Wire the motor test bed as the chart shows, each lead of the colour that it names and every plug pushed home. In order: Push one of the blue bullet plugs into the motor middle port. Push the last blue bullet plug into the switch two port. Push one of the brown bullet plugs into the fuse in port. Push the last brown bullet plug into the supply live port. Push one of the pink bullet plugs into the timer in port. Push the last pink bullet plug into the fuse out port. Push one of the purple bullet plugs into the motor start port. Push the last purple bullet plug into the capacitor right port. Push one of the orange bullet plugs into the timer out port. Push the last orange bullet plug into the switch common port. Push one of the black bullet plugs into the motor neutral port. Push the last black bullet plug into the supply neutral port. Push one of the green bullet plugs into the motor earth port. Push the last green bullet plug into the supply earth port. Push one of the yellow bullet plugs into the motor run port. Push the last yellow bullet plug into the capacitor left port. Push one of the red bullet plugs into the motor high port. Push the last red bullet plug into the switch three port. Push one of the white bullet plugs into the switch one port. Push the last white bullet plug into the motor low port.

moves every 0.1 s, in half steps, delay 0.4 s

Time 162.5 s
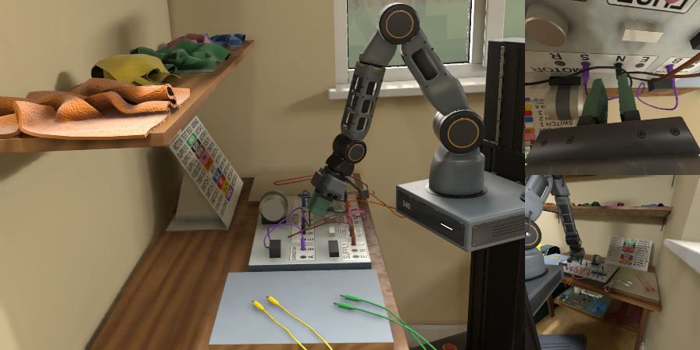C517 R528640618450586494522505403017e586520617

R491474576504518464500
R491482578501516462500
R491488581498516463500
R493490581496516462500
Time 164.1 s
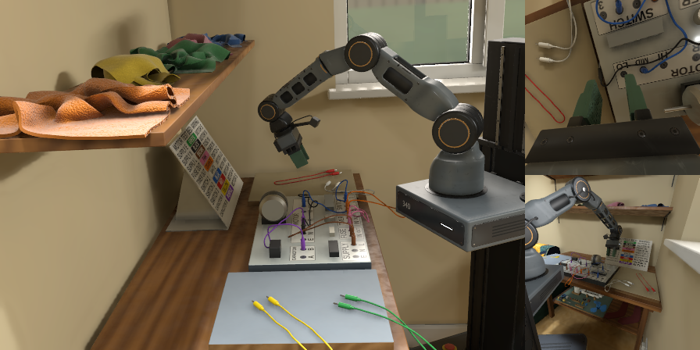C517 R525626680546589496482504402033e567542644

R504572506495504488500
R500550500498502495500
R499528497
hold
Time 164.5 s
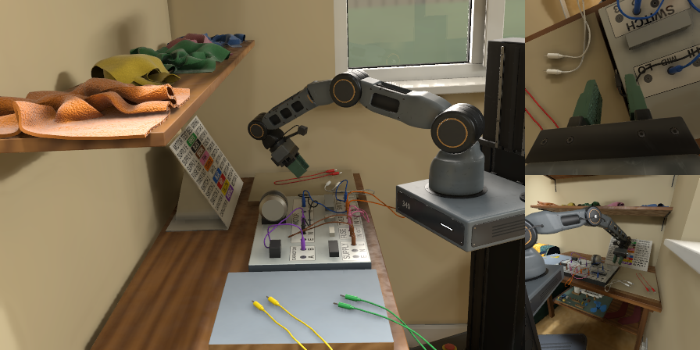C517 R526638691564575483474501404033e559569655

R500502500
hold
hold
R500496496500508500500
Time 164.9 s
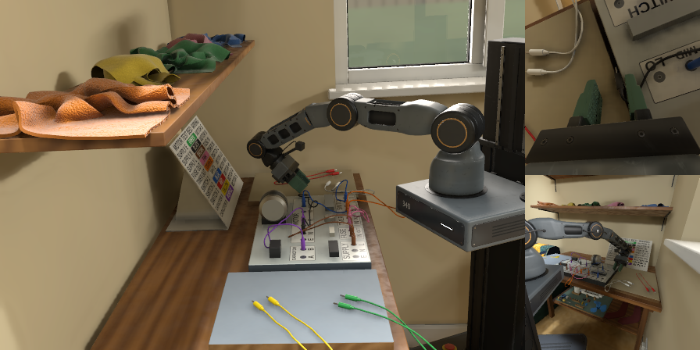C517 R527650692568570480472500404033e557583657

R498490490500518500500
R498484486500528500500
R498480481500534500500
R497480479500538500500
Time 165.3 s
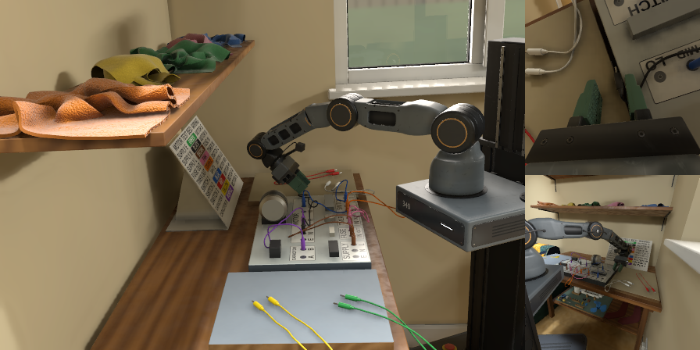C517 R527650692568571480471500404033e557583657

R497482479500538500500
R497486479500538500500
R497490479500540500500
R497492479500538500500
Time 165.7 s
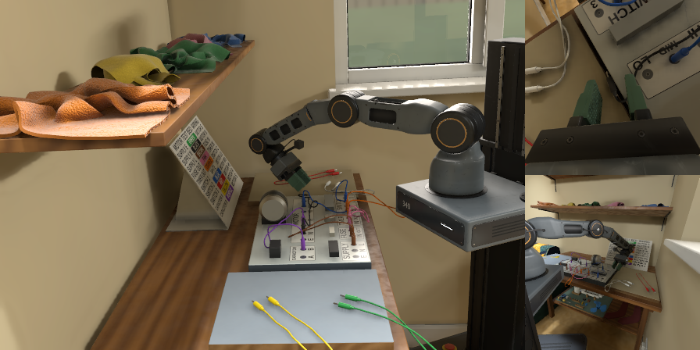C517 R526647688562571466452500412033e558581658

R495494479500538500500
R495496482500532500500
R498498490499522502500
R500500496499512502500
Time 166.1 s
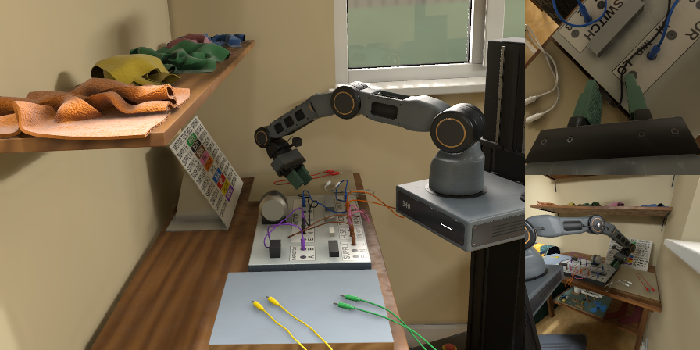C517 R526644684551571451430500429033e561576660

R499500497500504500500
hold
R500500500
R500500500500500500483
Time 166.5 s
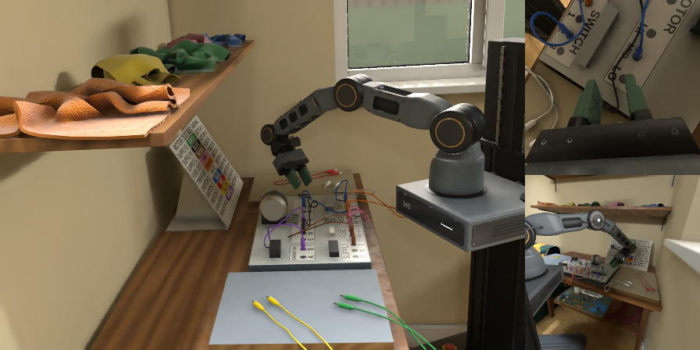C517 R525644681539571441417500444033e563570661

R500504500
R500508500
R499510502
R499510502
R500510500
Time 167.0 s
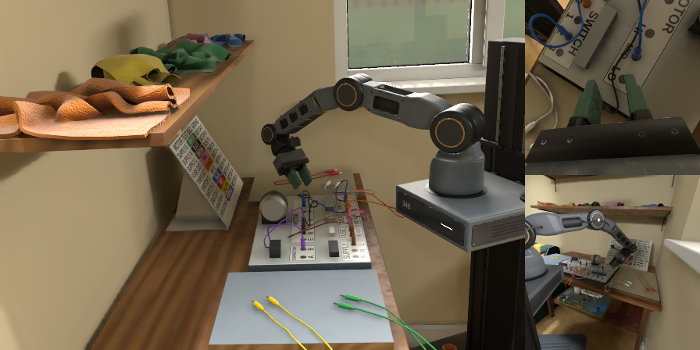C517 R525644681539571441417500445033e563570662

R500510500
R500512500500498500500
R499512502
R500512500
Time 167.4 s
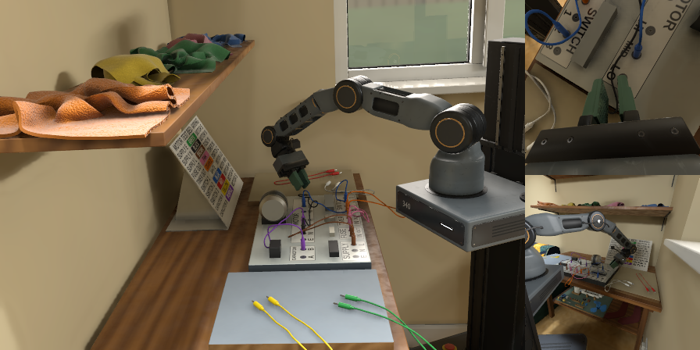C517 R525645681539571441417500445016e563572662

R502510501
R502510501
R499510502
R499510502
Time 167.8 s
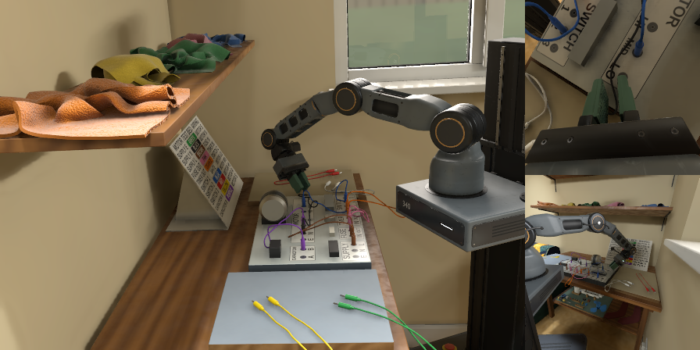C517 R525648681540571441417500444016e563574662

R500510500
R500512500
R500512500
R500512500
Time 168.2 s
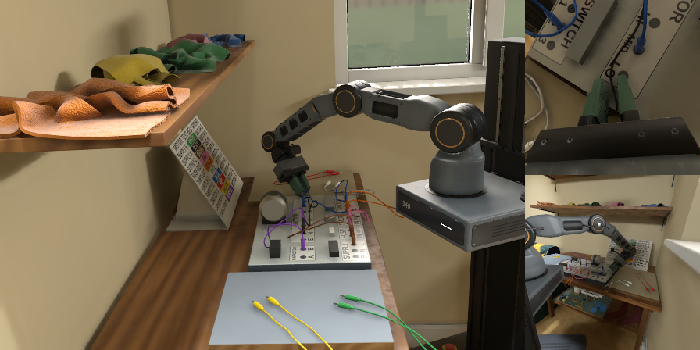C517 R525650681539571441417500444016e562575662

R500500500
hold
hold
hold
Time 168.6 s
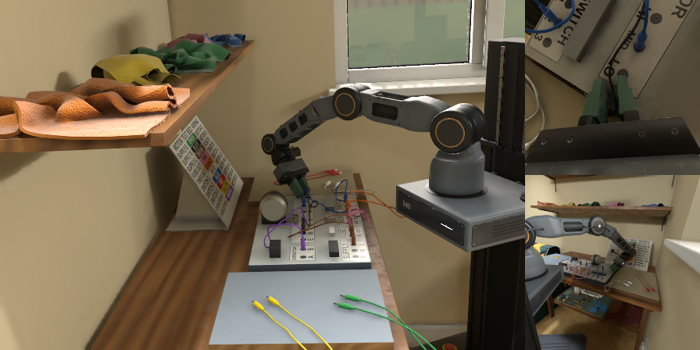C517 R525652681539571441417500444016e562577662

hold
hold
hold
R500500500500500500483
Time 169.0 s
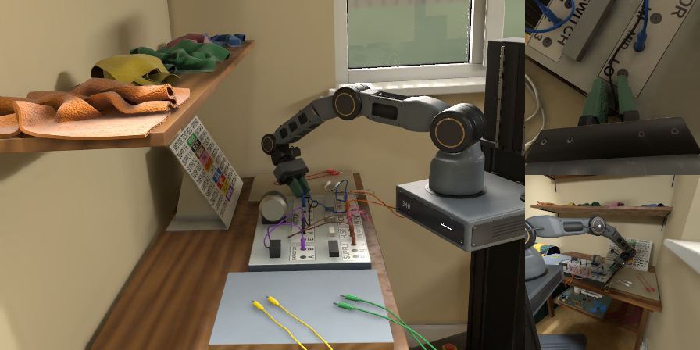C517 R525652681539571441417500444016e562577662

hold
hold
hold
hold
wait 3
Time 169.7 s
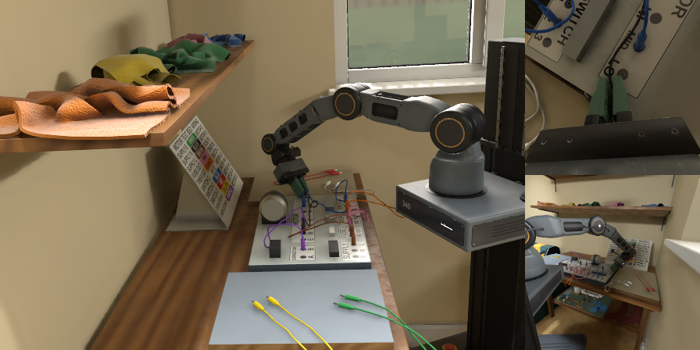C517 R525652681539571441417500444003e562577662

R502490505500490500500
R504480511500478500500
R505474518500468500500
R509476522500464500500
R517482529498462499500
R522490533500462500500
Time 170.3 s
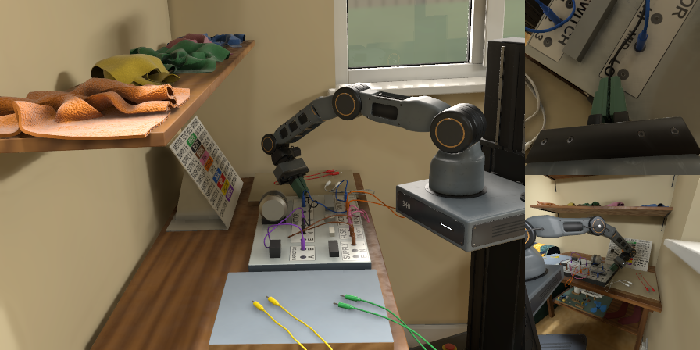C517 R525651682541571442418500442001e562577662

R527498536500462500500
R528506534500462500500
R527516531500462500500
R522524527500462500500
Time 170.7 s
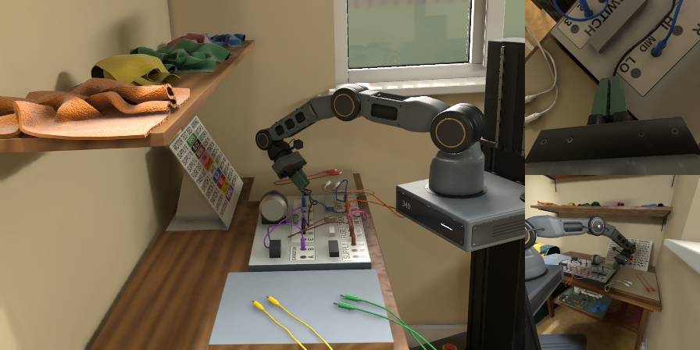C517 R527646686553571454435500424001e561577661

R517528515500462500500
R512530504500464500500
R505522494502478501500
R501514489502492501500
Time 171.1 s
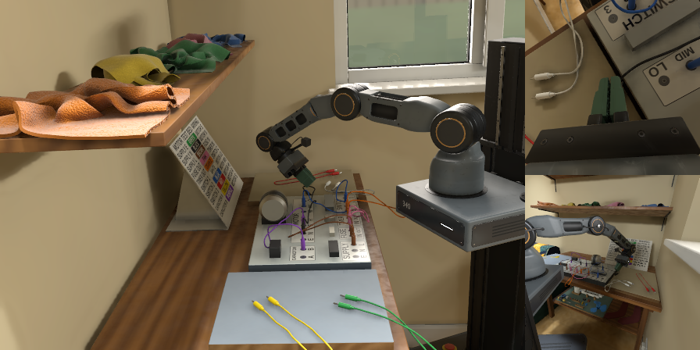C517 R533647693564571470458499409001e561577661

R500510491
hold
hold
hold
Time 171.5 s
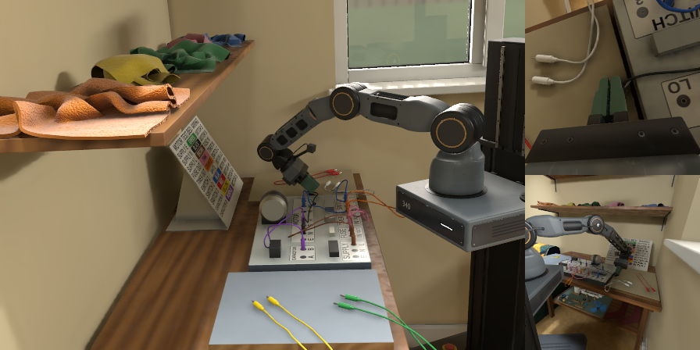C517 R535653695569571485480499402001e560575659

R504498497
R504490497499500497500
R505488503501492498500
R505490509500484500500
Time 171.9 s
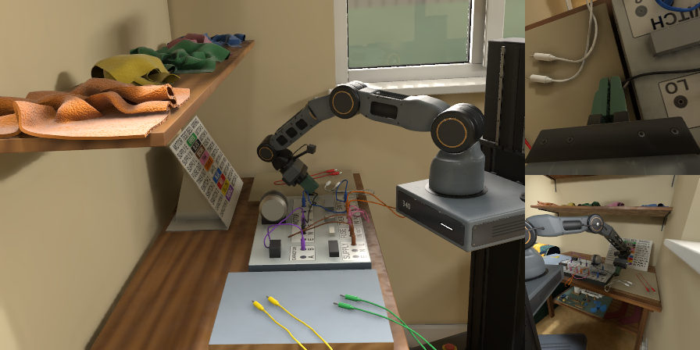C517 R535653694569571486481500402001e559575658

R506494514500476500500
R509494518500470500500
R509492518500468500500
R508492520500468500500
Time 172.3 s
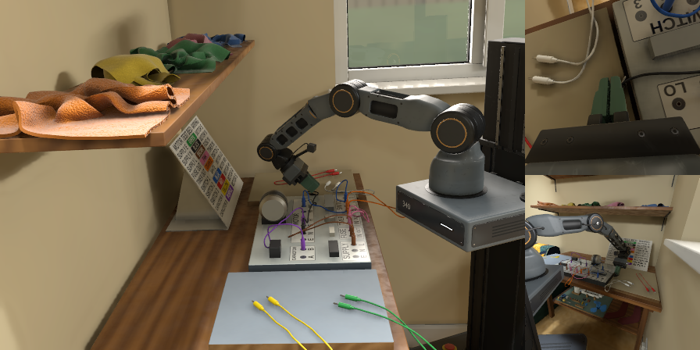C517 R536652694570571488483500401001e559573658

R506494519498466499500
R507494517498468499500
R505494513500476500500
R505496509502484501500
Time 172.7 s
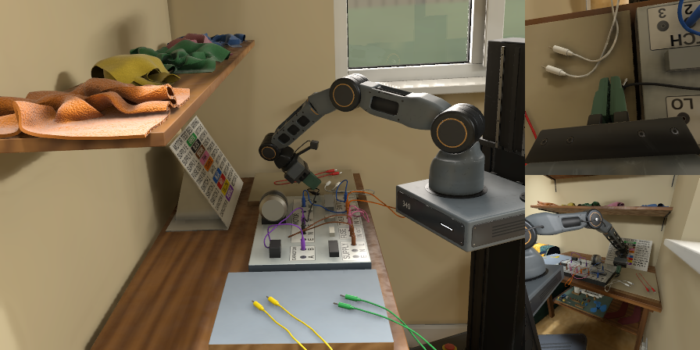C517 R537650697571571501502500400001e560569656

hold
hold
hold
hold
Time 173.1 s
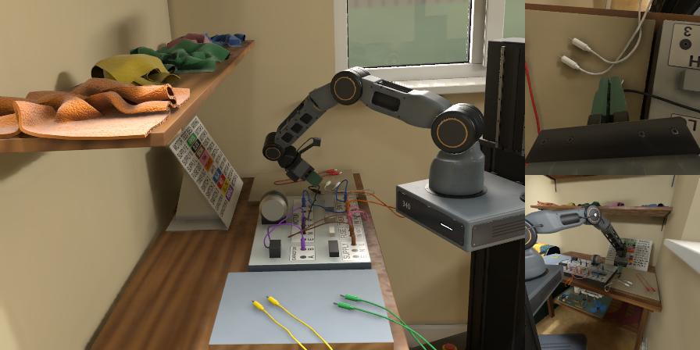C517 R539649701569570516523499403001e560564654

hold
hold
hold
hold
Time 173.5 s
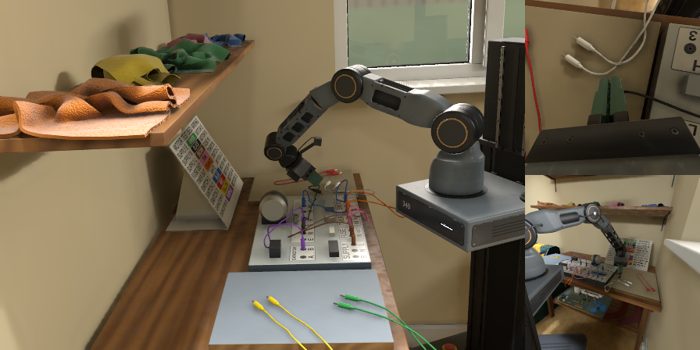C517 R539649701568571519527500404001e561563654

hold
hold
hold
hold
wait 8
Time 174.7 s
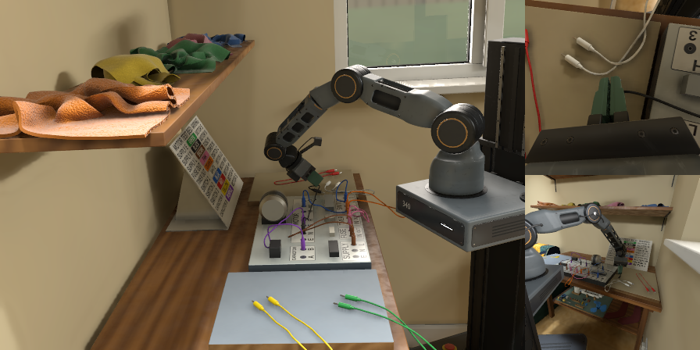C517 R539649701568571519527500404001e561563654

hold
R500500500500498500500
R500502500500484500500
R498502499500470500500
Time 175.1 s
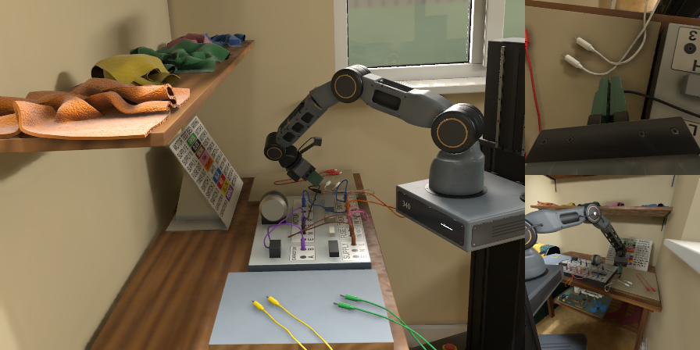C517 R539649701568571519527500404001e561563654

R497504496500466500500
R497506496500470500500
R499506497500482500500
R500504500500494500523
hold
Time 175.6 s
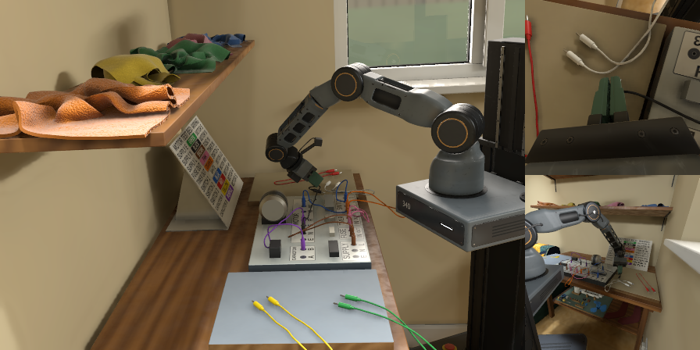C517 R539649701566571526537499407001e561560652

hold
hold
hold
hold
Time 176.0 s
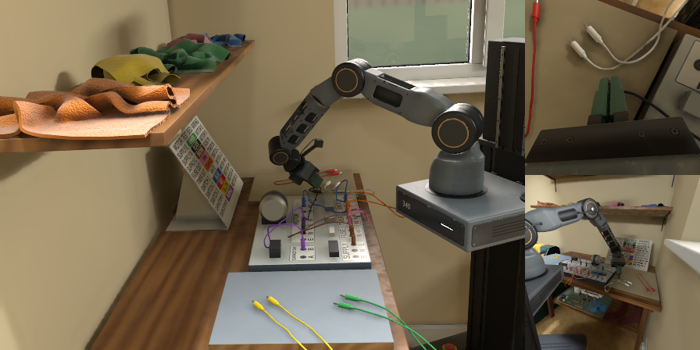C517 R539650700562571535549499413001e560558650

hold
hold
R503500499504512493496
R504500497505526485500
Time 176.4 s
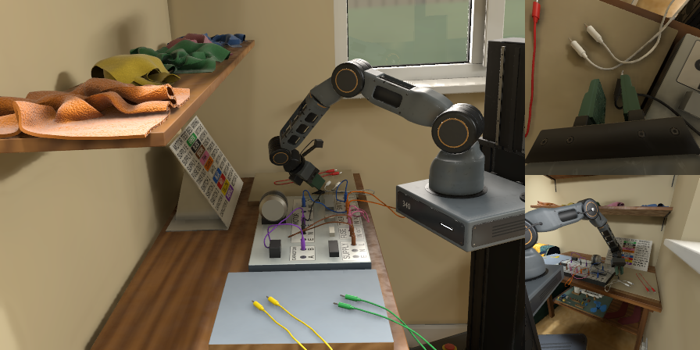C517 R539650701562571535549499413024e560558651

R504500496507532481500
R504498496507532481500
R504498496509532482500
R504500497506530483500
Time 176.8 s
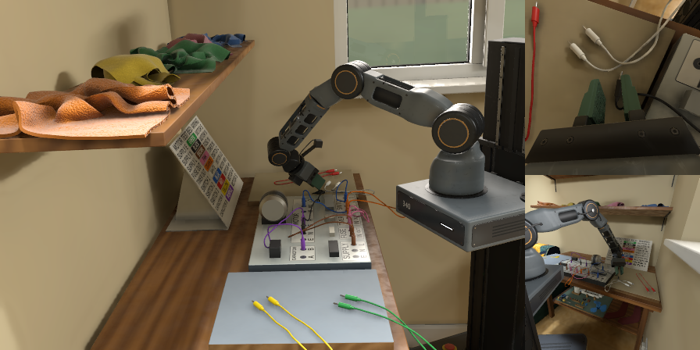C517 R539650700566568532544499410024e560559651

R502500496504518488500
hold
hold
hold
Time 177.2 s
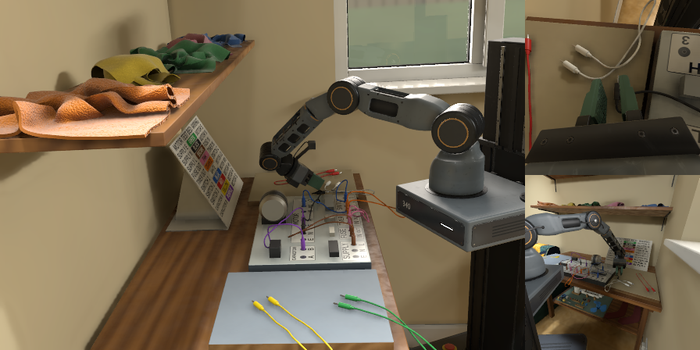C517 R540650699580557518522500402020e557571653

R500500500500500500497
R500502500500502500500
R501508498502504501500
R501512498501506503500
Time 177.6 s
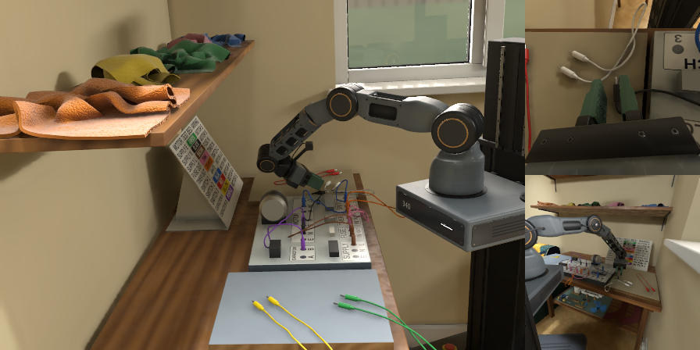C517 R540650699583554514517500401020e557575654

R502510496499506502500
R501510498500504500500
R501512498
R500512500
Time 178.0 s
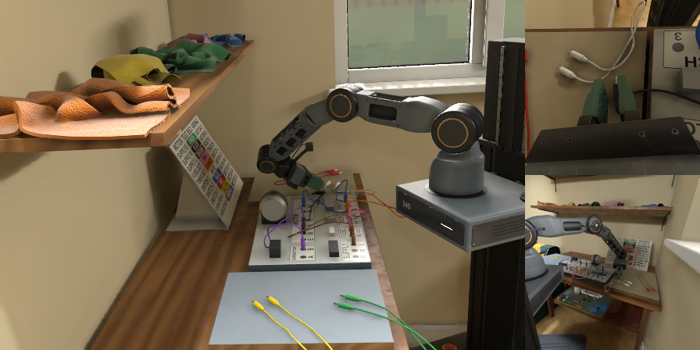C517 R540651699583554513515500401017e557576655

R500510500
R500510500
R500512500
R500500500
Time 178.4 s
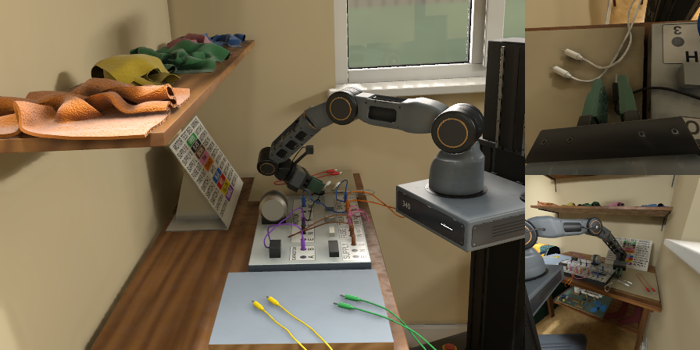C517 R540654698583554511513500401017e557578655

hold
hold
hold
hold
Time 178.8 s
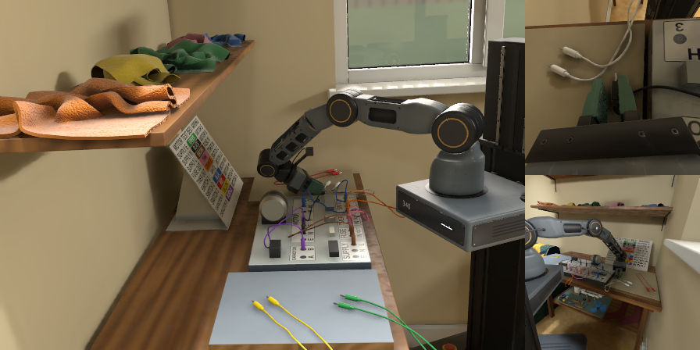C517 R540655699583554511513500401017e556580655

hold
hold
R500500500500500500483
hold
hold
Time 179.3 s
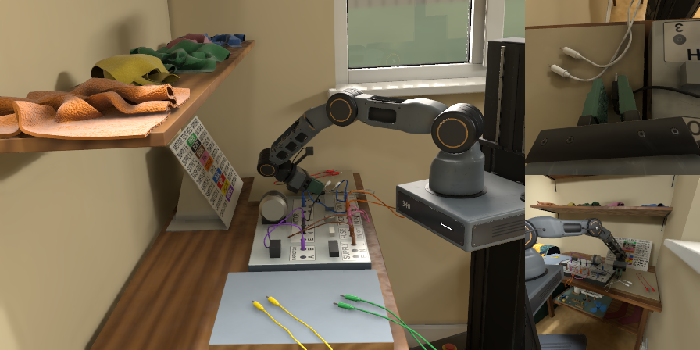C517 R540654699583554511513500401017e557579655

hold
hold
hold
hold
hold
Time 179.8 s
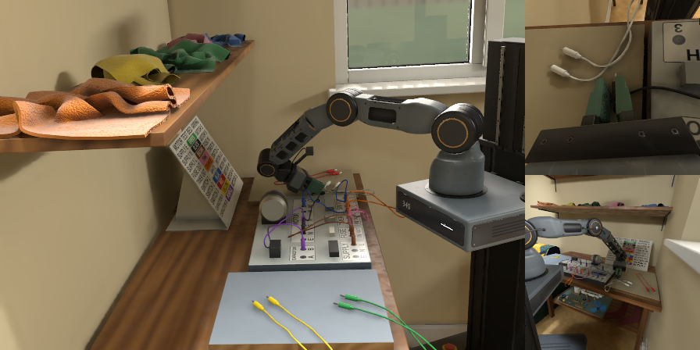C517 R540654698583554511513500401010e557579655

R500482504502500501500
R500458509504500502500
R500426504511504505500
R502406496518510509500
R501400480523514512500
R500410464526518515500
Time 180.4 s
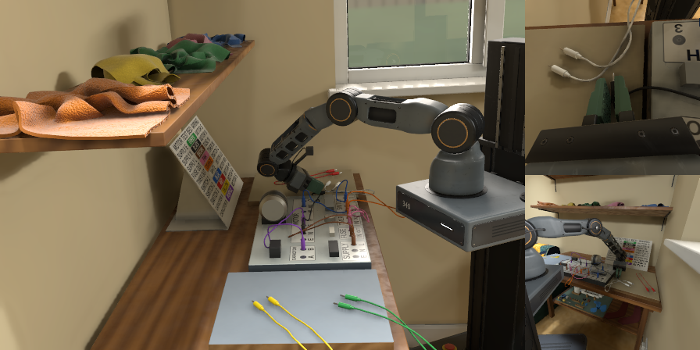C517 R540653699583554511513501401009e557578655

R499430448525520517500
R500452437524520519500
R499466430524520519500
R500474424525522521500
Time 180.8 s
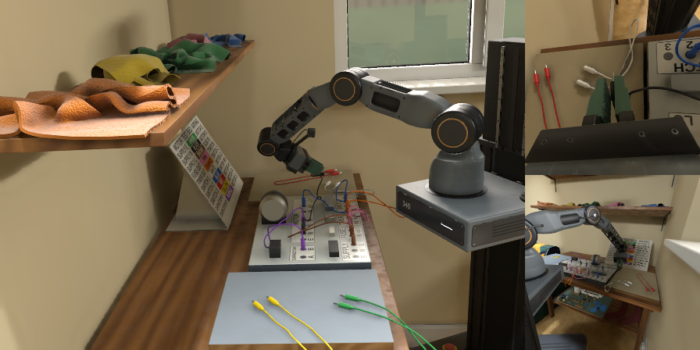C517 R540636698580558513507513401009e560562653

R499482421525522521500
R500488420523522520500
R501492418523522520500
R501494418522522522500
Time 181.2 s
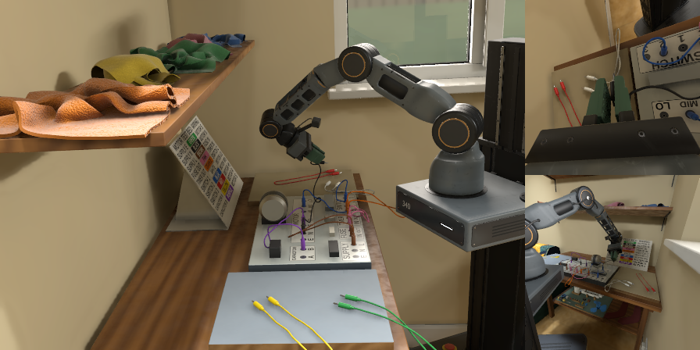C517 R540624686574566514490531405009e565545644

R501496418522520522500
R501498416522520522500
R504500415522522522500
R504500415522522522500
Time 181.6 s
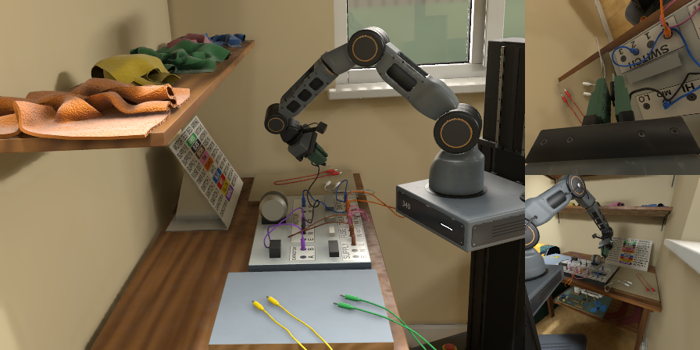C517 R540622669566574516471544415009e570535635

R503500417521522521500
R504500415520520523500
R506502416522520524500
R508502417522522524500
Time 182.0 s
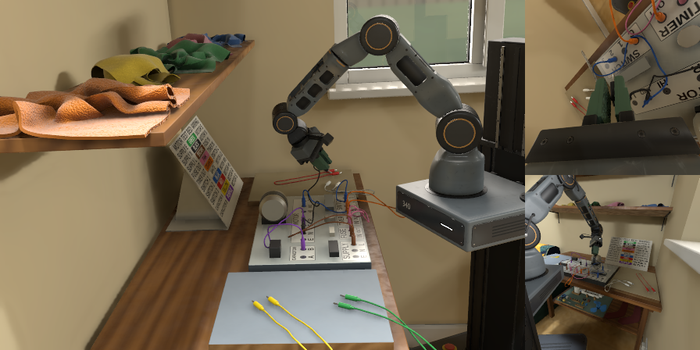C517 R540621652556581520451551429009e575527625

R508502417520522523500
R508502417520522523500
R509504418519520525500
R509506418519520525500
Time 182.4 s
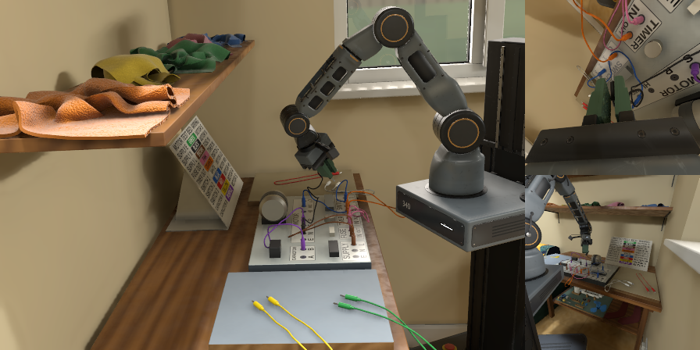C517 R541621634545585526433552446009e581522616

R510506420519520525500
R511508419519522525500
R512510421518520527500
R514512422518520527500
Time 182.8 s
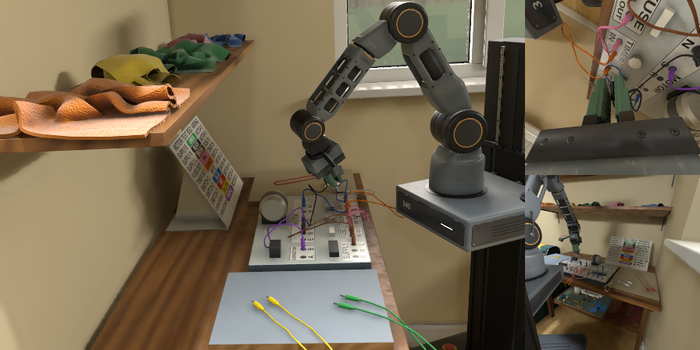C517 R543622616535588533418546465009e586520608

R515516425518520527500
R514520427518520527500
R516532427517520529500
R515544434516518526500
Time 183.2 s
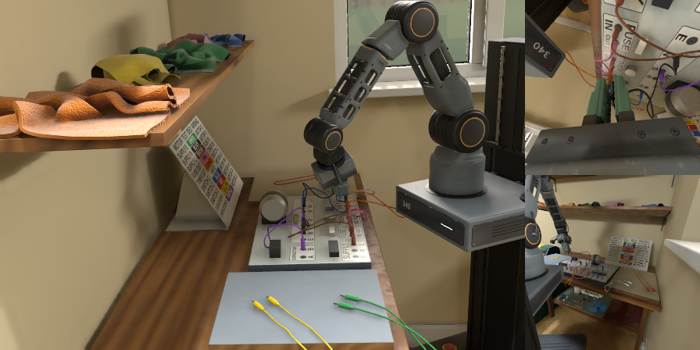C517 R545624599524588541407533484009e588520600

R510560458511514519500
R503570481505508512500
R501562498
R501542503
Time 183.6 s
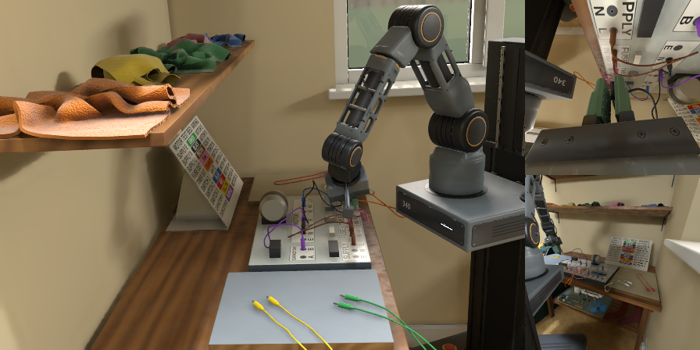C517 R548628584513585550401515501009e588523590

R501518503
R499506502
hold
hold
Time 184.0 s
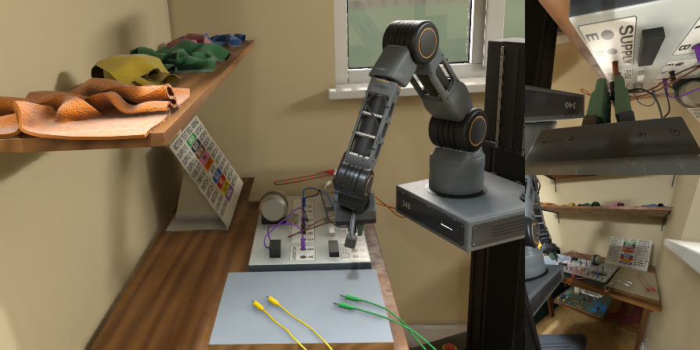C517 R549641578509583555400505508009e582530580

R500512500501500498500
R500522500
R500526500501498498500
R500520500
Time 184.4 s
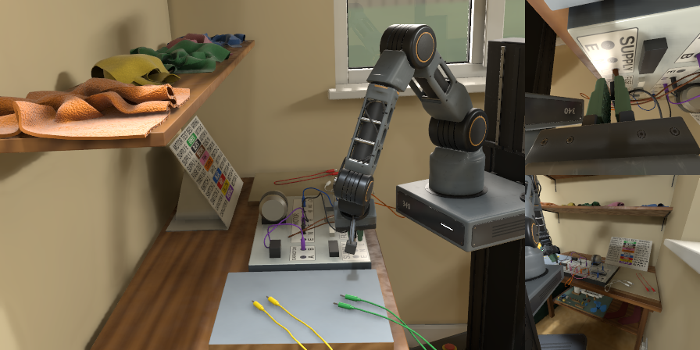C517 R549644578509583554400505508009e581531580

R500520500
R500522500
R500524500
R502526501
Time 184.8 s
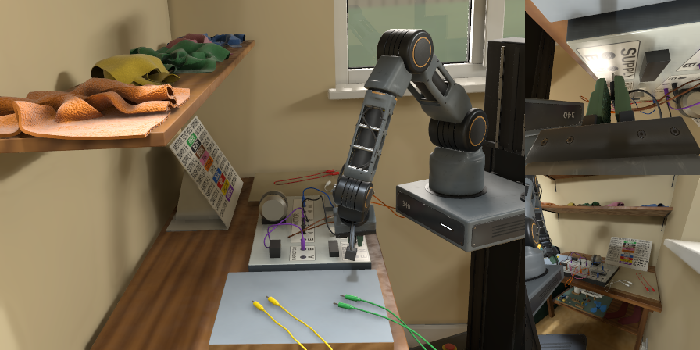C517 R549648578509583555400506507009e579534578

R502520501
hold
hold
hold
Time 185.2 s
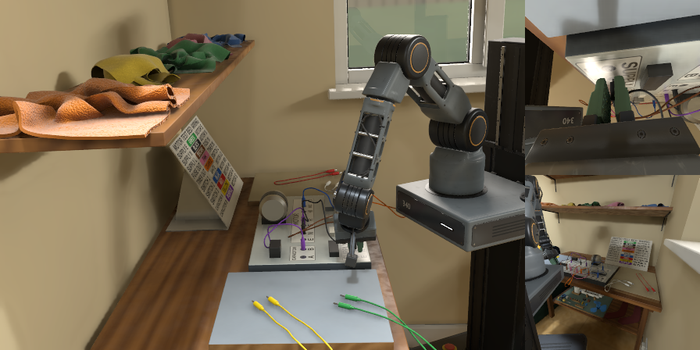C517 R549651578509583556400506507009e577537576

hold
R502504501
R502500501496500498510
R502500501496502498508
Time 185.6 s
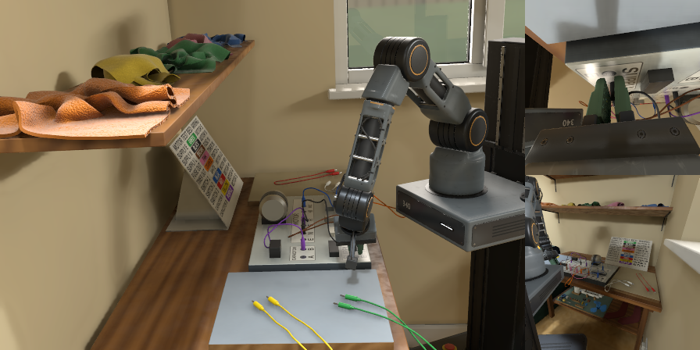C517 R549653578509582556400506507009e577538576

hold
R502500501500500500500
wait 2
R498498499
R496488494
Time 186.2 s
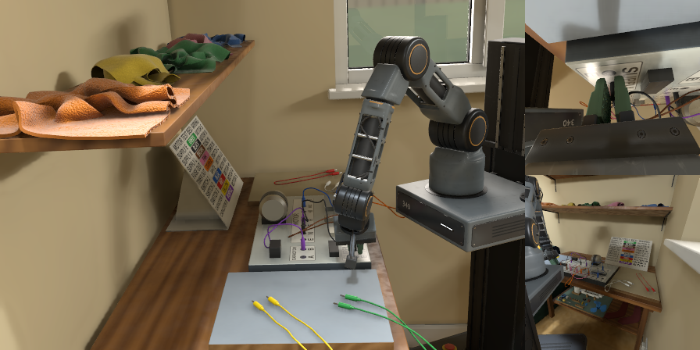C517 R549652578509583555400506508009e577537576

R496474485
R494452466492506503500
R493436452483512507500
R490440453475516510500
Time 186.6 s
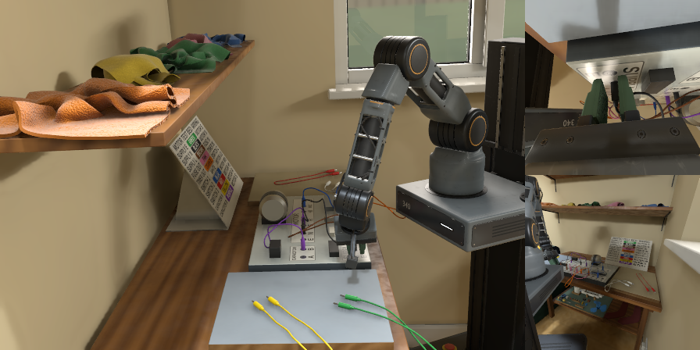C517 R549652578509583555400506507017e577537576

R491456460472518511500
R491468469471520510500
R491470469470522512500
R490474471470522512500
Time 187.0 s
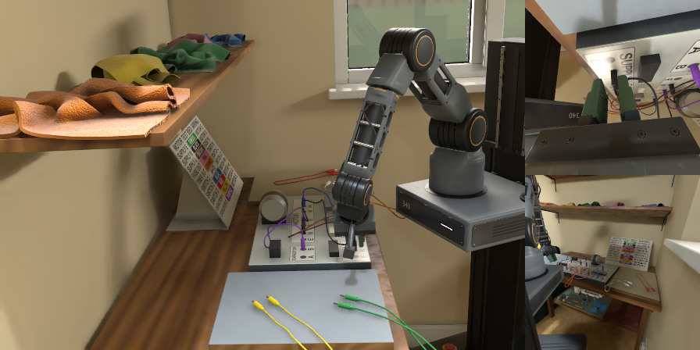C517 R548643572509586550401504511017e581532578

R490476471470522512516
R492478471470522512500
R491480473471520513500
R490484475471522513500
